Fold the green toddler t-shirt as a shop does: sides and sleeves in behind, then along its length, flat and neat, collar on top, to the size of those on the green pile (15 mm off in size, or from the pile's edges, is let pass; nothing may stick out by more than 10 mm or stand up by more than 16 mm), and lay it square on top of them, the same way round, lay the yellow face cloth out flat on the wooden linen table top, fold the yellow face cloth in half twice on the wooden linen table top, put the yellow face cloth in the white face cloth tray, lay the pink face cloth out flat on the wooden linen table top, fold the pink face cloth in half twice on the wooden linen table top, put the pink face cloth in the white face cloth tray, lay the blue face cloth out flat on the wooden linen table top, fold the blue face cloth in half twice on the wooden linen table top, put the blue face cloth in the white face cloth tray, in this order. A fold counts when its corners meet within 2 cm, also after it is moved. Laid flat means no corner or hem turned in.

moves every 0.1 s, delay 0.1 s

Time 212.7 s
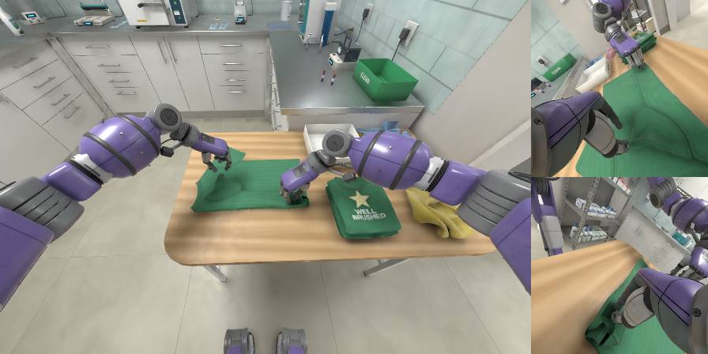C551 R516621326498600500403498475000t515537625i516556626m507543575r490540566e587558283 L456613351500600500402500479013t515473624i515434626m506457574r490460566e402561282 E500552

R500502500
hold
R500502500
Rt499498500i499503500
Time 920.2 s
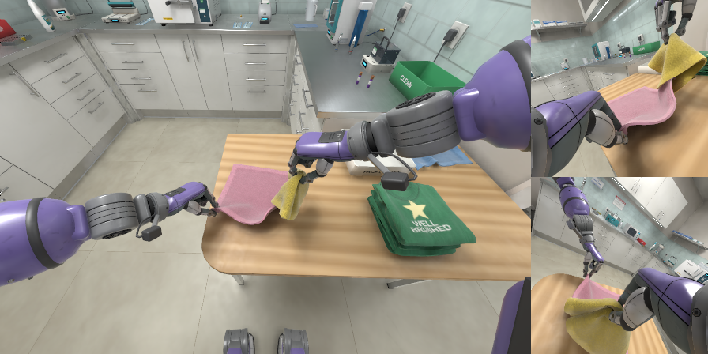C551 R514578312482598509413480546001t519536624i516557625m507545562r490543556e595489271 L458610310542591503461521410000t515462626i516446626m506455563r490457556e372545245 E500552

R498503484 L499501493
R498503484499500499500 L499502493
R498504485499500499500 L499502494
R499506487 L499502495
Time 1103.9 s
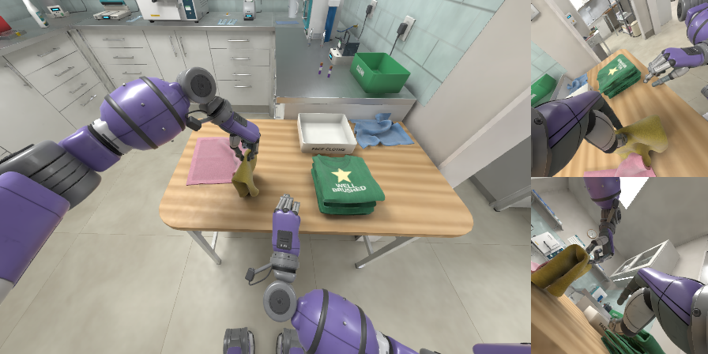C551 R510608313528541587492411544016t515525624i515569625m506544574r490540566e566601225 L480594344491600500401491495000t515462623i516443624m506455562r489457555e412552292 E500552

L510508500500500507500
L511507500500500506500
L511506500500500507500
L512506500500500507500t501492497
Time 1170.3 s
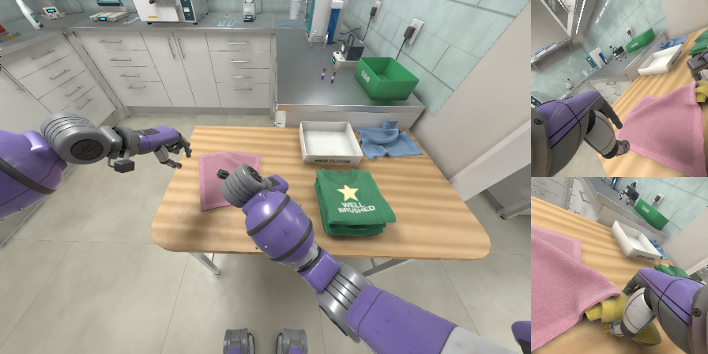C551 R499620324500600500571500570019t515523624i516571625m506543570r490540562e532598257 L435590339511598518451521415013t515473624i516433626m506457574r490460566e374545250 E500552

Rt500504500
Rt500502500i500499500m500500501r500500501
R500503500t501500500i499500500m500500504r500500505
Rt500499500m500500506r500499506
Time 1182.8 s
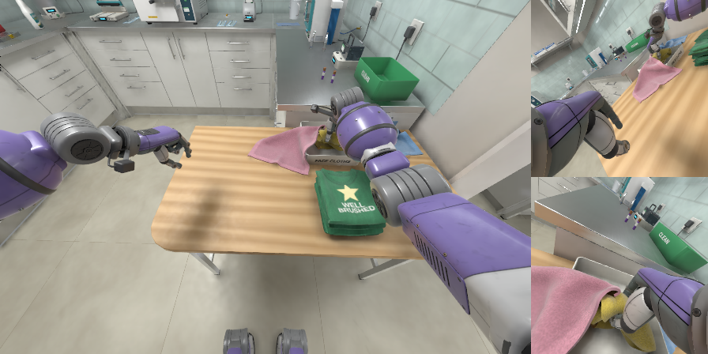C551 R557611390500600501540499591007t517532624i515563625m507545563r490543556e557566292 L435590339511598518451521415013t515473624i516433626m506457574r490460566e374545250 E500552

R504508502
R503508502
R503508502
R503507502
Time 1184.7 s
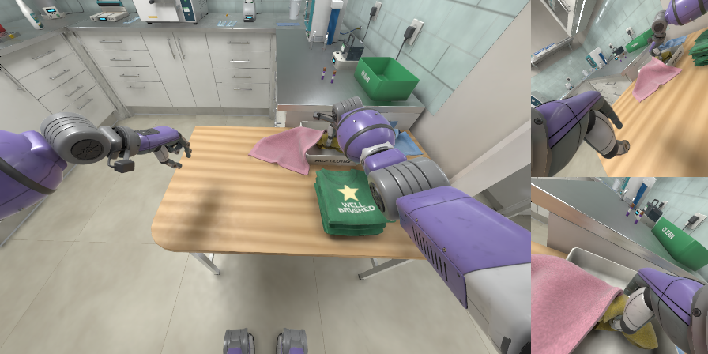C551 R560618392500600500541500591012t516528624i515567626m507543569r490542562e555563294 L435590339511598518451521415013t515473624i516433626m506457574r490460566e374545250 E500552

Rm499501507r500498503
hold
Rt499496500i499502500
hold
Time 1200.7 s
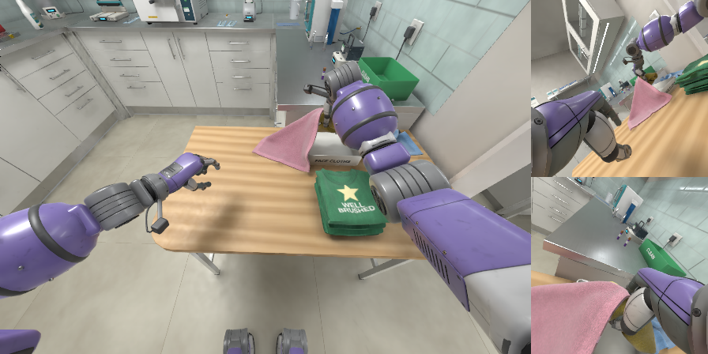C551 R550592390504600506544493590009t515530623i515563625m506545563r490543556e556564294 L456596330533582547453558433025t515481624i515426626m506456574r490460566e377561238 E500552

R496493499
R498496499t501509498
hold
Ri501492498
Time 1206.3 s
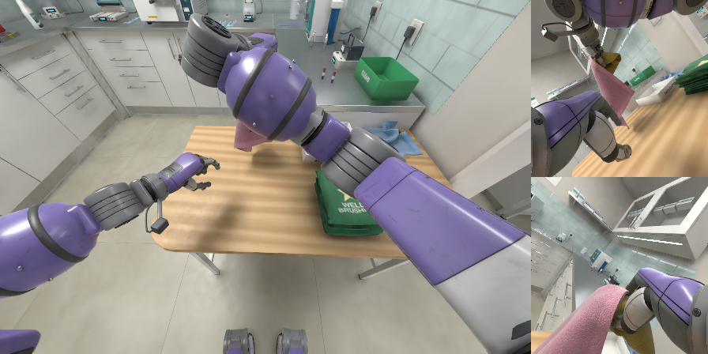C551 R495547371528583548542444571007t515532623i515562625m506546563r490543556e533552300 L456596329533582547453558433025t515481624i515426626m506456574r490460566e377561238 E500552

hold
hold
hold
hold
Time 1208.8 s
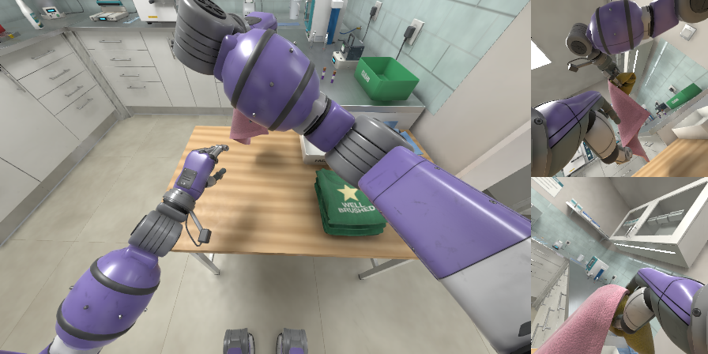C551 R494538371530578554539438568006t516532623i516562625m506546563r490543556e533547301 L467583332531548582481588456031t515485624i515421626m507456574r490460566e412597218 E500552

R500492500502499499500 L512492503511494496500i500499500
R500492500502499499500 L512492503512494497500
R500492500502500499500 L512492503511494498500
R499495500502500499500 L507495503507496499500
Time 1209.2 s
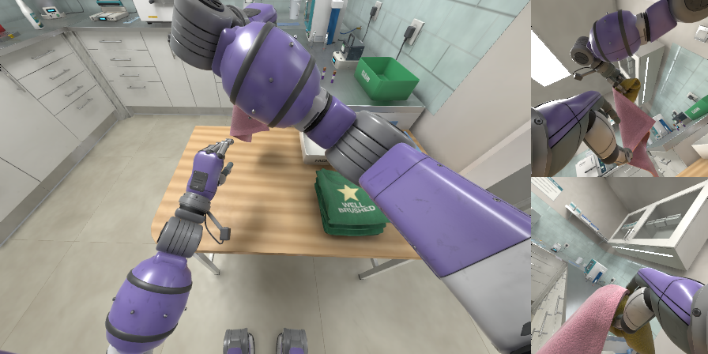C551 R494534371531576557537436567006t516532623i516562625m506546563r490543556e533546302 L472578334526530592490595471033t515486624i515420626m507456574r490460566e438603214 E500552

L503498501e510500500
R500500500 L500500500501500500500e495499501
Le493499501
hold
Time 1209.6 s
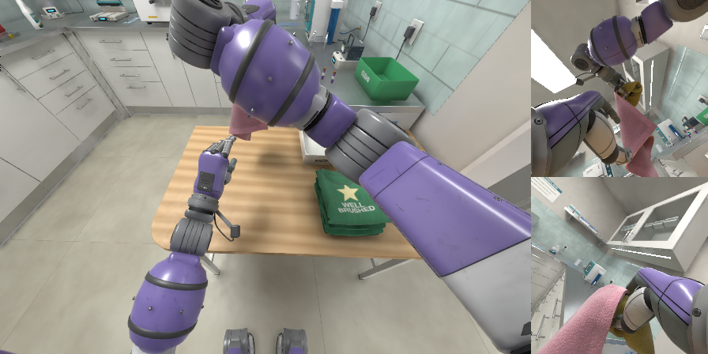C551 R494534372531576558537434566006t516532623i516562625m506546563r490543556e533546302 L473578334523526594492597475033t515486624i515420626m507456574r490460566e441604214 E500552

Le493500502
hold
Le491500502
hold
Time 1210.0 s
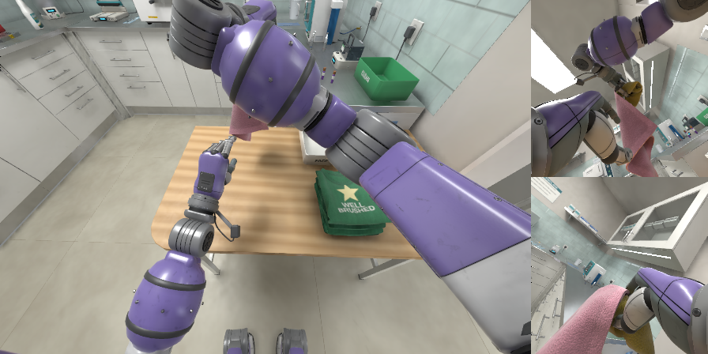C551 R494534372531576557537434566006t516532623i516562625m506546563r490543556e533546302 L473578334523526594492597476033t515486624i515420626m507456574r490460566e438604214 E500552

Le492499502
Le491499503
Le490499503
Le490499503
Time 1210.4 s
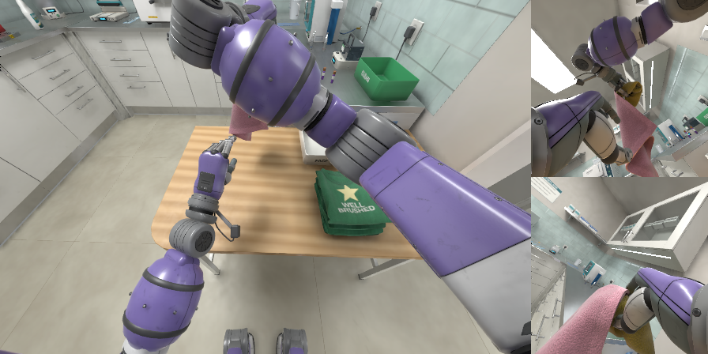C551 R494534372531576558537434566006t516532623i516562625m506546563r490543556e533546302 L473578334523526594492597476033t515486624i515420626m507456574r490460566e435603215 E500552

R500498500 L502499501502499500500e490499505
R500495500501500499500 L506497503506497499500e494500510
R499493500 L510494504509495498500t501501500i500499500e499501514
R499492500502499499500 L512493505511494498500e503502516
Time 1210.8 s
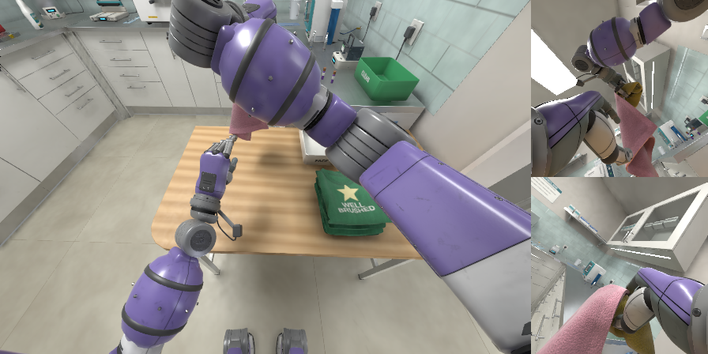C551 R494533372532575558537434566006t516532623i516562625m506546563r490543556e533545302 L474577335522522595492597479033t515486624i515420626m507456574r490460566e432603218 E500552

R500492500502499499500 L513494505511494499500
R500492500502500499500 L513494505512494499500t500501500
R500492500502500499500 L512493506511494499500i500499500
R499493500502500499500 L512494506511495498500
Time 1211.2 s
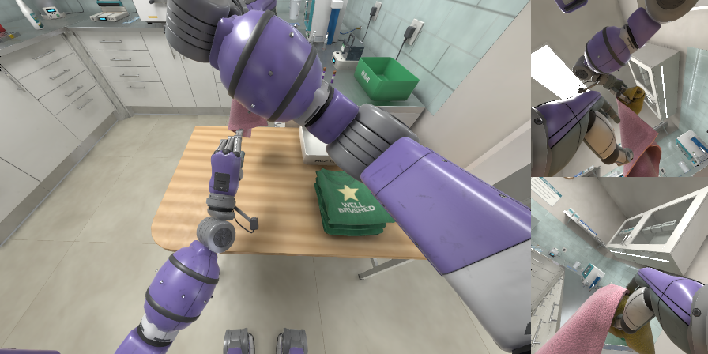C551 R494530372532574560535432565006t516532623i516561625m506546563r490543556e533544302 L479574337514506599496600494034t515487624i515419626m507456574r490460566e434604224 E500552

R500493500502500499500 L512495506510495498500t500501500
R500494500502499499500 L511495506509495499500
R500494500 L510495506509496499500
R500494500501500499500 L510496506508496499500
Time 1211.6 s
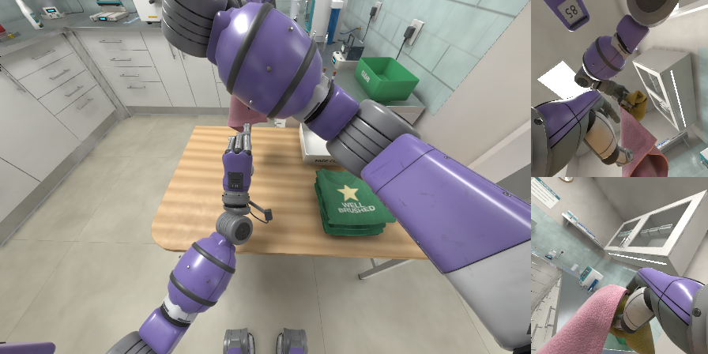C551 R494527372533572562534430563006t516532623i516561624m506546563r490543556e533543302 L483571340506492599498600508035t515488624i515419626m507456574r490460566e439604231 E500552

R499494500501500499500e501494501 L509497505508496499500
R499495500 L508497505507496499500
R500495500502500500500 L508497505507497499500t500501500i500499500
R500496500 L507498504506497499500
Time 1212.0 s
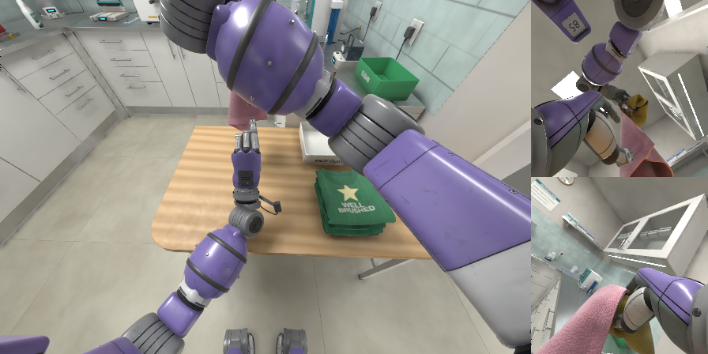C551 R494524372534571562533429562006t516532623i516561624m506546563r490543556e533541303 L487569342500480598499598520035t515488624i515419626m507456574r490460566e444604238 E500552

R500497500501500499500 L505498503504498499500
L503499502502499500500
hold
hold
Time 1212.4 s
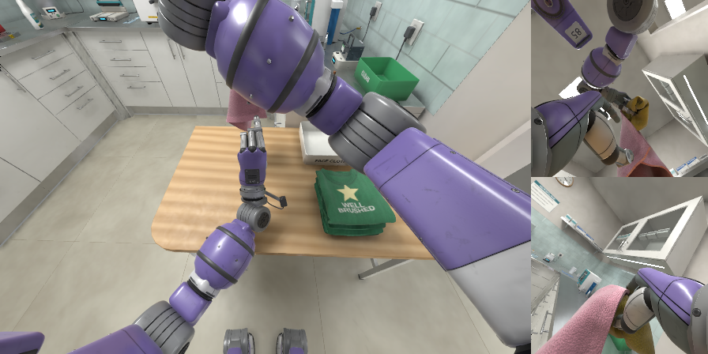C551 R494523372534570563533428561006t516532623i516561624m506546563r490543556e533540303 L489568343497474596499597526037t515488624i515418626m507456574r490460566e447603242 E500552

hold
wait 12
L503500507501500500500
L507500515503500500500
L509500519504500500500
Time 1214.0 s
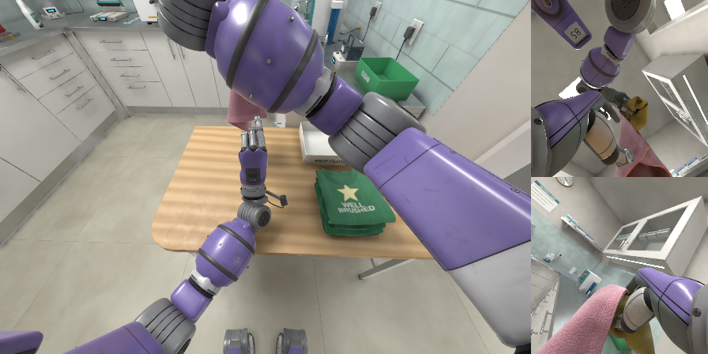C551 R494523372534570563533428561006t516532623i516561624m506546563r490543556e533540303 L490568346497472596499596528037t515488624i515418626m507456574r490460566e449602246 E500552

L508500519503500500500
L505499518
L502498517
L500499516
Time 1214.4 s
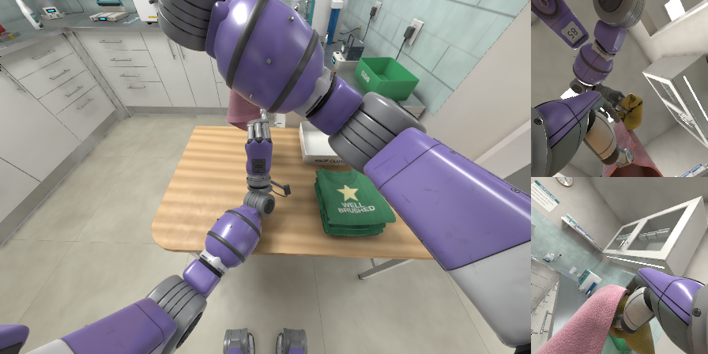C551 R494523372534570563533428561006t516532623i516561624m506546563r490543556e533540303 L492568352497469595499595531037t515488624i515418626m507456574r490460566e451600252 E500552

L500498517e499493518
L500499517e496492520
L500499515t500499500e497492518
L500497510t500495500i500504500m500500499r500500499
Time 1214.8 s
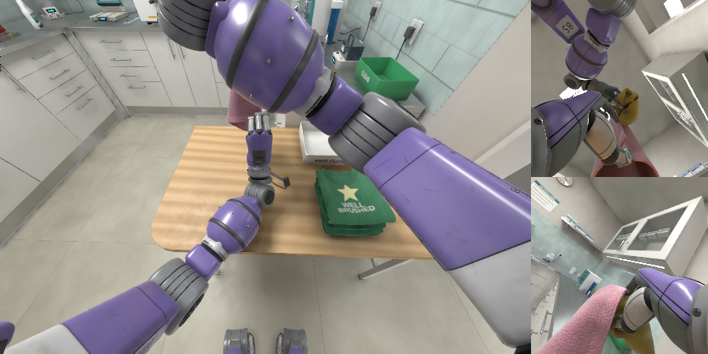C551 R494523372534570563533428561006t516532623i516561624m506546563r490543556e533540303 L492567359497469595499595531037t515488624i515418626m507456574r490460566e452597259 E500552

L500495503t500497500i500502500m499500500r500500501
L500495500t500497500i500503500r500500501
L500495500t500492499i500507499m500500498r500500498
L500495500t500499500i500502500m501500500r500500499
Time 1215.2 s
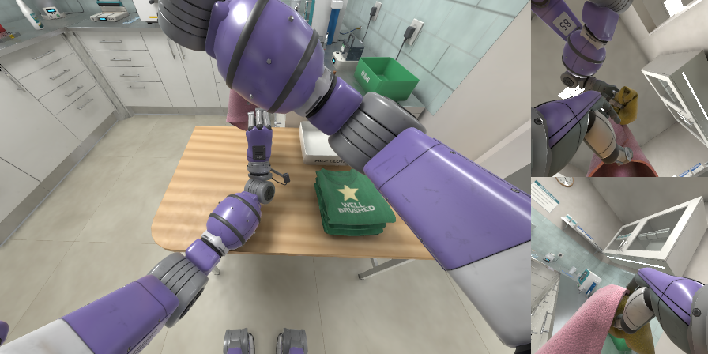C551 R494523372534570563533428561006t516532623i516561624m506546563r490543556e533540303 L493565361497470595499595530029t515483624i515422625m506456574r490460566e451596262 E500552

L500495500t500494500i500507499m500500499r500500499
L500495500t500502500i500499500m500500501r500500501
L500495500t500499500i500501500
Lt500498500i500503500
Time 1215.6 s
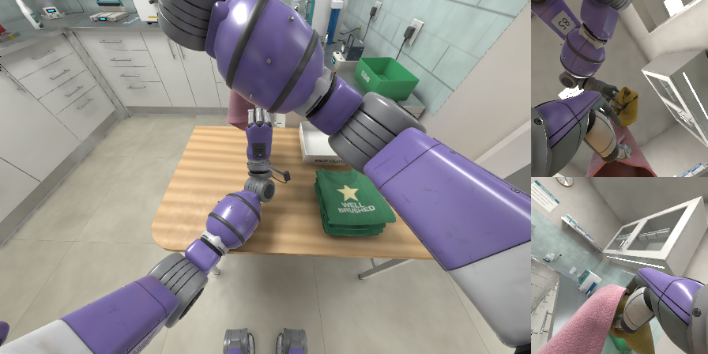C551 R494523372534570563533428561006t516532623i516561624m506546563r490543556e533540303 L493563361497470595499595530026t515481624i515425625m506456574r490460565e451596262 E500552

L499501500t500492499i501509499m500500498r500500498
L500502500t501486498i502514498m500500497r500500497
L500503500t500487497i501513497m500500497
L500503501t501490498i501510498m500500497r500500497
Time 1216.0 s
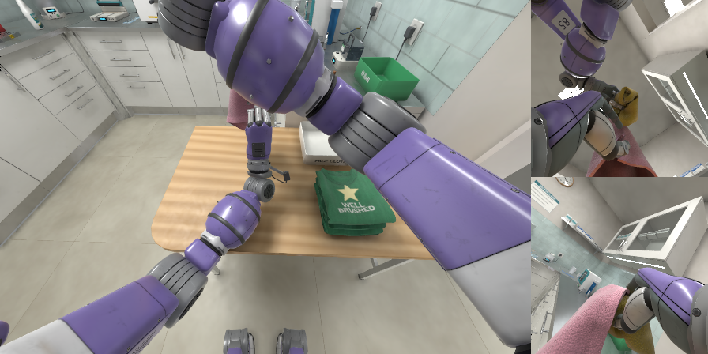C551 R494523372534570563533428561006t516532623i516561624m506546563r490543556e533540303 L492563361497470595499595530010t516471623i517436624m506456571r490460563e451596262 E500552

L500503501t500493499i500507499m500500497r500500497
L500502501t500495500m500500497
L500502500t500495499i500504499m500500497r500499497
L500503500t500495499i500505499m500500497
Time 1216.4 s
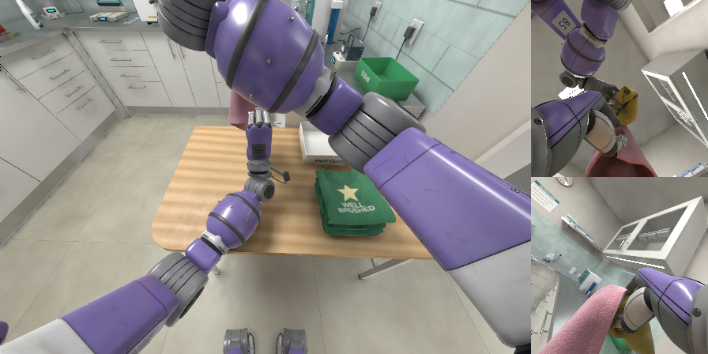C551 R494523372534570563533428561006t516532623i516561624m506546563r490543556e533540303 L492564361497470595499595530000t516462621i517445622m506456567r490459560e451596262 E500552

L500503500t500495499m500500497r500499497
L500503501i501505499m500500497
L500502501t501494499i501506498m500499498r500499498
L500503501t500493499i501507498
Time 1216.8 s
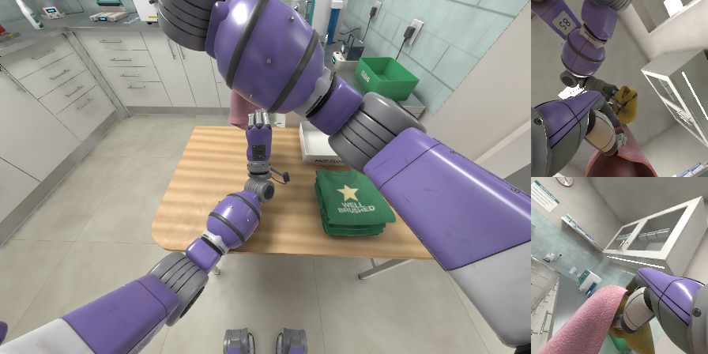C551 R494523372534570563533428561006t516532623i516561624m506546563r490543556e533540303 L492566362497470595499595530000t516462622i517445623m507456564r490458557e451596262 E500552

Lm500499499r500499499
L500503500t500493498i501508498
L500503500t501492497i502509497
L500503501i502510497
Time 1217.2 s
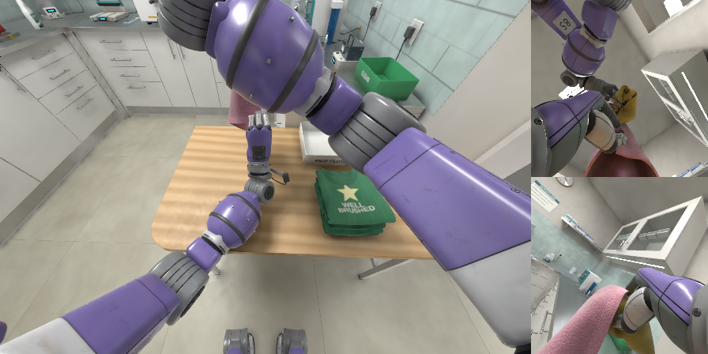C551 R494523372534570563533428561006t516532623i516561624m506546563r490543556e533540303 L492567362497470595499595530000t516461623i516445624m507455563r490457556e452596263 E500552

L500502501t501491497
hold
hold
Lt500490497i501510496
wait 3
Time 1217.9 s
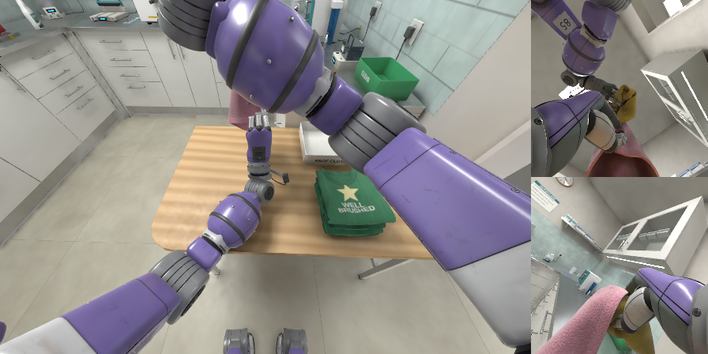C551 R494523372534570563533428561006t516532623i516561624m506546563r490543556e533540303 L492567362497470595499595530000t516461623i516446624m507455563r490457556e452596263 E500552

R500502500t500510497i501491497 L498500497499501500500
R500504500500500501500i501490497 L495499493497503500500
R500506501499501501500e501500500 L492498491496504500500
R500506501t501510497e502497501 L491497490495505501500i502509497
R501507501499501500500e503496501 L490498490494505501500
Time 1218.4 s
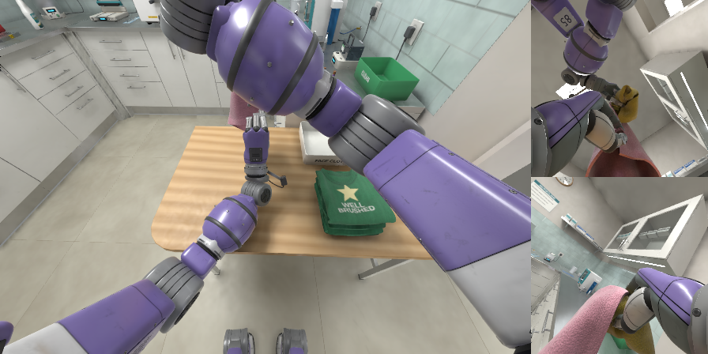C551 R494525372534570563534429562006t515532623i516561624m506546563r490543556e534541303 L491567360500473596500596527000t516461623i516446624m507455563r490457556e448598259 E500552

R501509501498501501500e503498501 L489498489494506501500
R502509501498501501500 L488497489494506500500
R501510502498501501500 L487497489493507500500
R501509502499502501500 L486496490493507501500
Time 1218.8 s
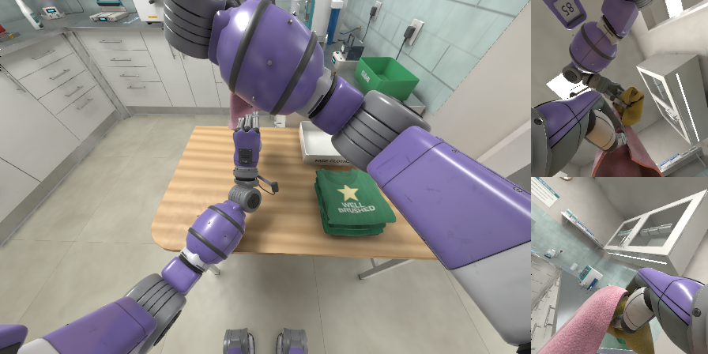C551 R494529372534572560535431563006t515532623i516561624m506545563r490543556e535540303 L486566355509483598501599517000t516461623i517446624m507455563r490457556e438601250 E500552

R501510502498502502500 L485496491493507501500
R501511503498502501500 L485496494493507501500
R501511503498502501500 L485496496492508501500
R501512503498502501500e500501499 L484496499491508501500
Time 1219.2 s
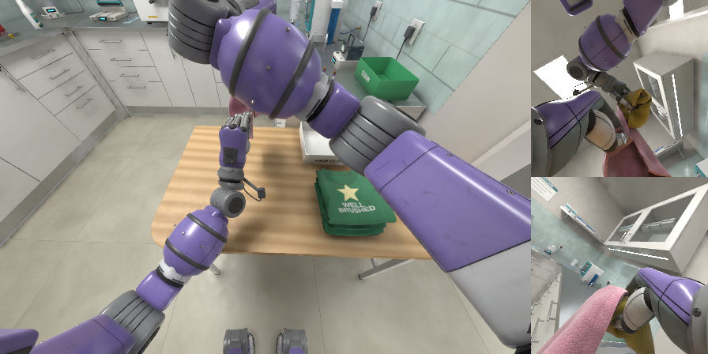C551 R495533374534574557538433564006t515532623i516561624m506545562r490543556e533542302 L481565352520494598500600506000t516461623i517446624m507455563r490457556e429601245 E500552

R501512503498501502500e502499500 L484495501491508502500
R502512503497501502500e502497501 L483495504492508503500
R502513503497502502500e501499500 L482495505492508504500
R502512504497502502500 L481494506491508504500
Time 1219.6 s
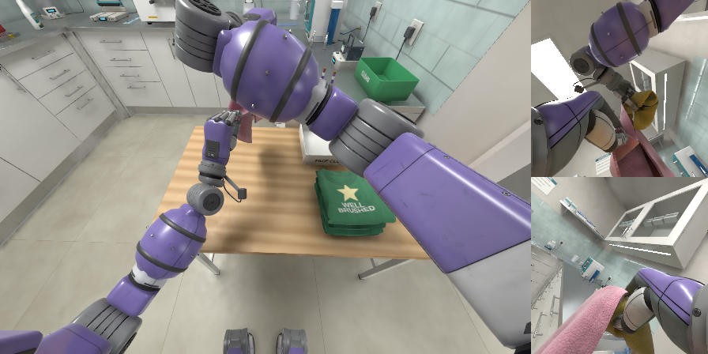C551 R495538375533577555541436565005t515532623i516561624m506545562r490543556e534542303 L475564352530505595498600496000t516461623i517446624m507455563r490457556e422599243 E500552

R502512504497502502500 L480494507491508504500
R502512504497502502500 L479494508491508504500
R502512505497502502500e499499501 L479494509491508504500
R501512505497502502500e500496501 L479494510491508504500
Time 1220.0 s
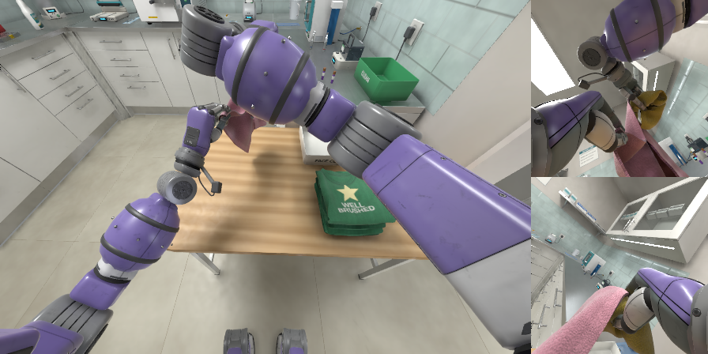C551 R496543376533580550544440566005t515532623i516560624m506545562r490543556e533543302 L468562355540519590491598484000t516461623i517446624m507455563r490457556e411594245 E500552

R502512505497502502500e500496501 L479495510491509504500
R502511505497502503500e499496500 L479494511491509504500
R502512506496502503500e499497500 L479495512491508505500
R502510506497502502500e498497500 L479494513492507505500
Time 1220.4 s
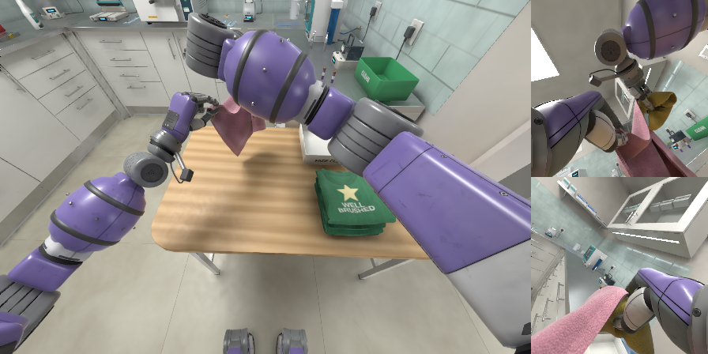C551 R497548378532583546548444568005t515532623i516560624m506545562r490543556e533542303 L460560359549532581483595473000t516461623i517446624m507455563r490457556e393579251 E500552

R502511505497501502500e499497501 L479495513492507505500
R501510505497501502500e499496501 L480495515492506505500
R502509505497501502500e499496501 L482496518492506505500
R501508506497501502500e498496500 L483497522493506506500
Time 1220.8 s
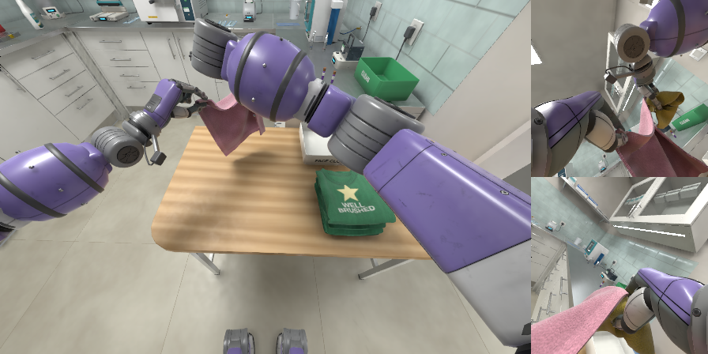C551 R498553380530586542551448569005t515532623i516560624m506545562r490543556e533540303 L451559364553544572473590465000t516461623i517446624m507455563r490457556e381555259 E500552

R502508506497501503500e498495501 L483495524494505506500i501509497
R501508505497501503500e498496500 L486497524493505505500
R502507505498501502500e498496501 L487496524493505505500
R501506505498501502500e498495500 L488496524494504505500i501509496
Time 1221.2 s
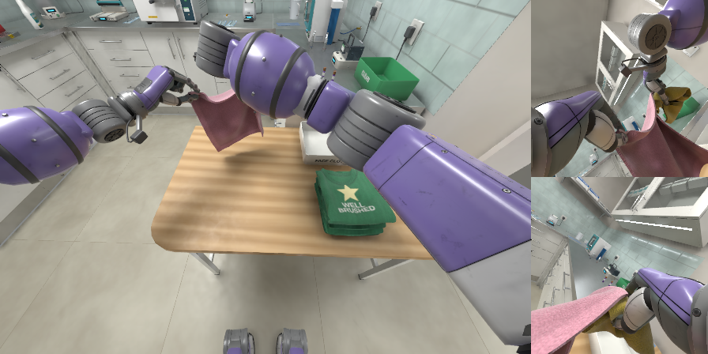C551 R498556382528588538553453570005t515532623i516560624m506545562r490543556e532538303 L444558374555555563463583459000t516462624i517447624m507455563r490457556e382536270 E500552

R501507505e498496501 L489498522495503504500
R501504504498501501500e498495500 L491497520496503503500
R501505503498501501500e498496500 L492498517496503503500
L495498510
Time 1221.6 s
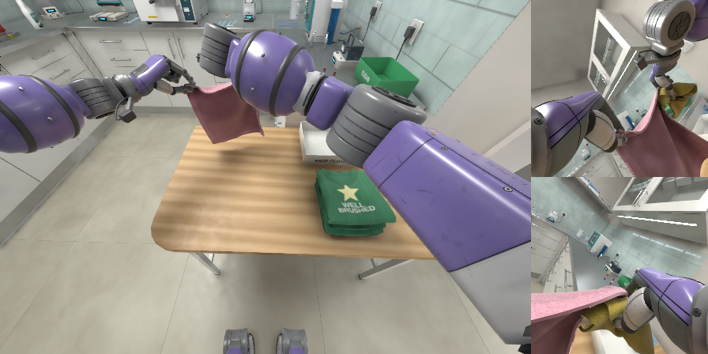C551 R498559384527589535555455571005t515532623i516560624m506545562r490543556e531537303 L440557382555562557457579456000t516462623i517447624m507455563r490457556e386530276 E500552

L498500504
hold
hold
hold
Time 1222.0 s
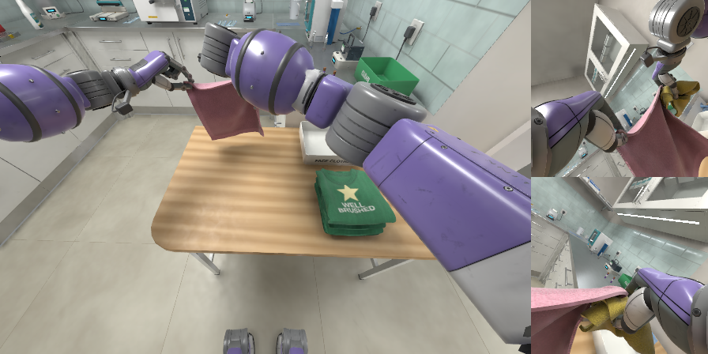C551 R498559385527590535555456571005t515532623i516560624m506545562r490543556e531536303 L439556384555564555455577455000t516462623i517447624m507455563r490457556e388528279 E500552

hold
hold
hold
hold
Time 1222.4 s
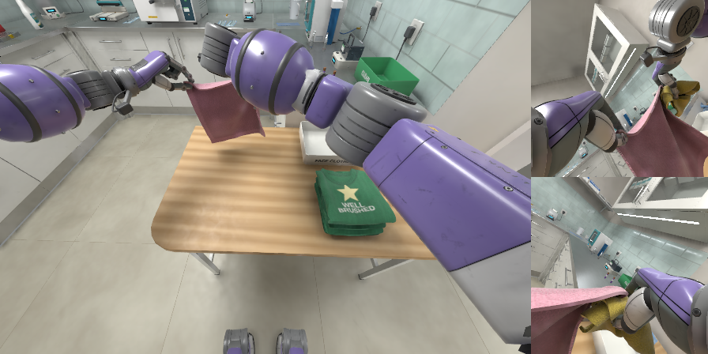C551 R498559385527590535555456571005t515532623i516560624m506545562r490543556e531536303 L439556384555564555455577455000t516462623i517447624m507455563r490457556e388528279 E500552

hold
hold
hold
hold
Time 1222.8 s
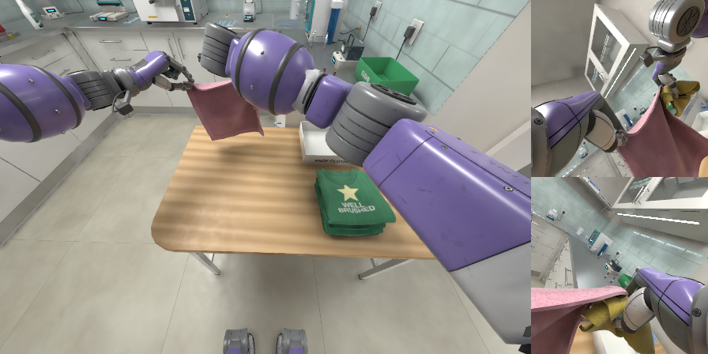C551 R499559385527590535555456571005t515532623i516560624m506545562r490543556e531536303 L439556384555564555455577455000t516462623i517447624m507455563r490457556e388529279 E500552

hold
hold
hold
hold
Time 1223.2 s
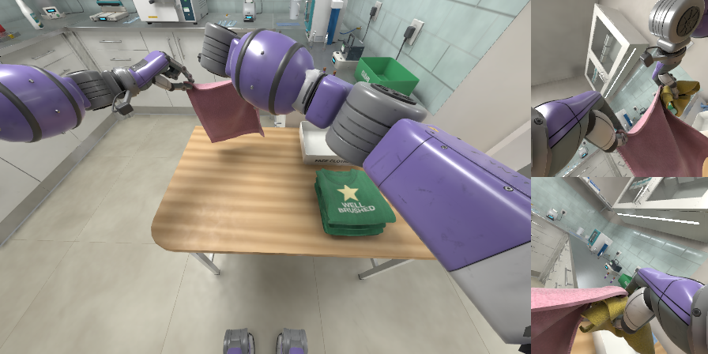C551 R499559385527590535555456571005t515532623i516560624m506545562r490543556e531536303 L439556384555564555455577455000t516462623i517447624m507455563r490457556e388529279 E500552

hold
hold
hold
hold
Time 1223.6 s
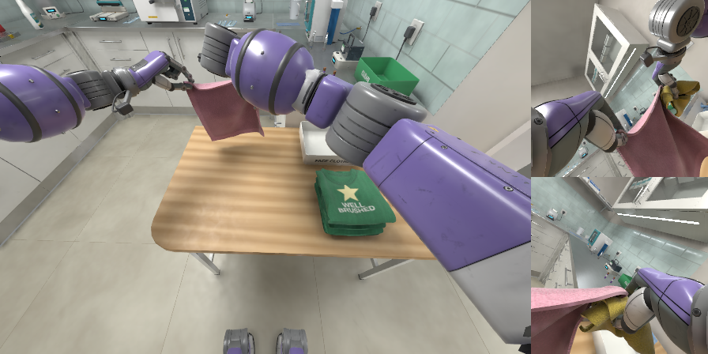C551 R499559385527590535555456571005t515532623i516560624m506545562r490543556e531536303 L439556384555564555455577455000t516462623i517447624m507455563r490457556e388529279 E500552

hold
hold
hold
R501502500499498501500
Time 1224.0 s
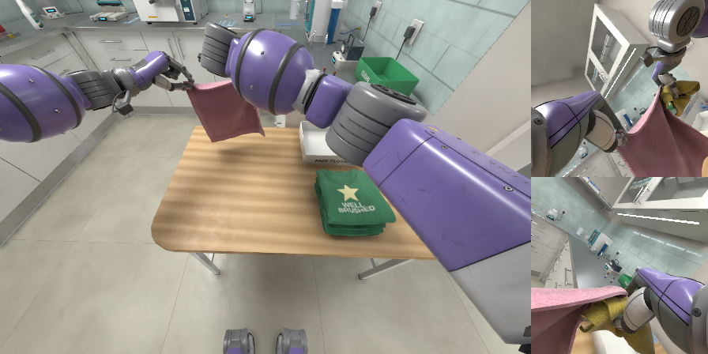C551 R499559385527590535555456571005t515532623i516560624m506545562r490543556e531536303 L439556384555564555455577455000t516462623i517447624m507455563r490457556e388529279 E500552

R501505500498496501500 L499501500499500501500
R502507501498494501500 L499502501
R502508501497493501500 L499503501
R502510500497492502500 L499504501
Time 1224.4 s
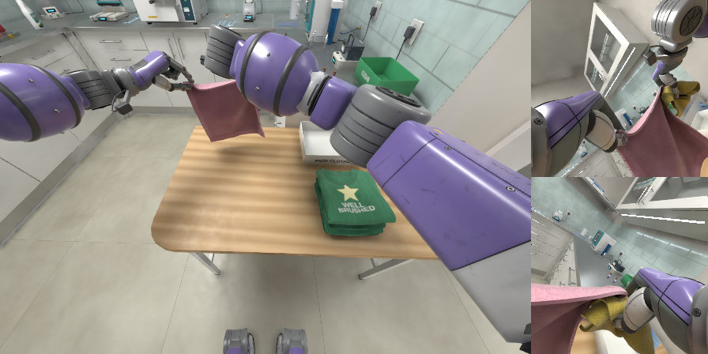C551 R499561385525591534552458574005t515532623i516560624m507545562r490543556e533537303 L438557385554564554454576454000t516462623i517447624m507455563r490457556e388528279 E500552

R502511500497491502500 L498503501
R502511501497490502500 L498503502
R502511501496490502500 L498503502
R503511501496490502500t500511497 L498504501
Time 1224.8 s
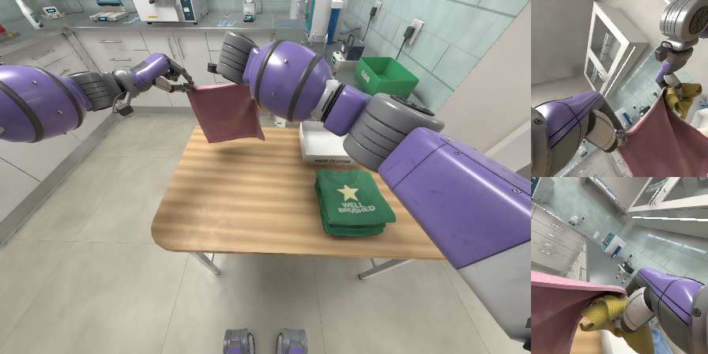C551 R499565385518592533543462582005t516532623i516560624m507545562r490543556e540540303 L438558385554565554454576454000t516462623i517447624m507455563r490457556e389529280 E500552

R502511501496490502500 L498503501
R502512501496490502500 L498503501
R502511501497490502500 L498503501
R502510500497491502500 L498504501
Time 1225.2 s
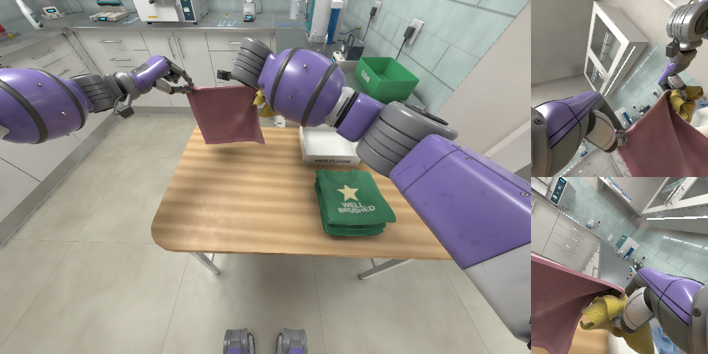C551 R500571385511595530531468590004t517533623i516560624m507545562r490543556e548544302 L437560386554565554454576454000t516462623i517446624m507455563r490457556e390530281 E500552

R502509500497492501500 L499503501
R502507500498493501500e510500499 L499502501
R502506501498495501500 L499502501
R501503501499497501500
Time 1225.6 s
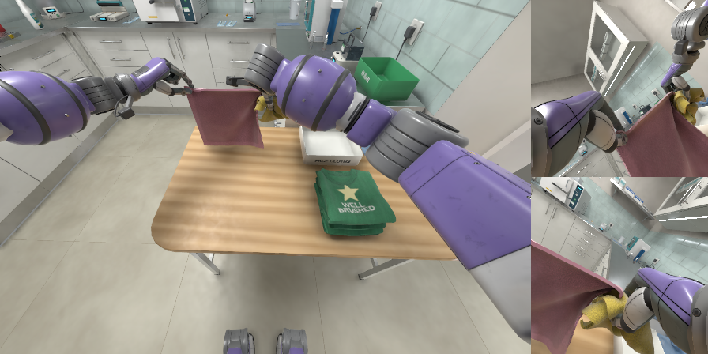C551 R500574385507596528522471593004t517533623i516560624m507545562r490543556e551545302 L437561386554565554454576454000t516462623i517446624m507455563r490457556e390531281 E500552

hold
hold
hold
hold
